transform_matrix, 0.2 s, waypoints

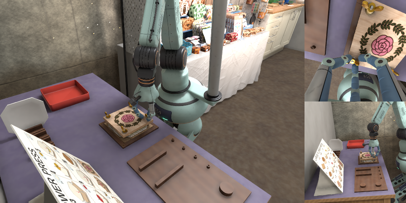R 269 148 65, 1 0 -100, -22 -98 0, 20, tips 0 -18 146, 15 9 146, -15 9 146. Base. Camera 690 650 560, -56 -62 -54, -75 66 1
matrix: 0.976 -0.218 0.005 0.269 -0.218 -0.976 -0.003 0.148 0.006 0.002 -1.000 0.065; gripper: 0.020; thumb: 0.000 -0.018 0.146; index: 0.015 0.009 0.146; middle: -0.015 0.009 0.146
base: 0.000 0.000 0.000

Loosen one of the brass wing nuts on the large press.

matrix: 1.000 -0.017 0.006 0.271 -0.017 -1.000 -0.002 0.149 0.006 0.002 -1.000 0.064; index: 0.016 0.009 0.146; middle: -0.016 0.009 0.146
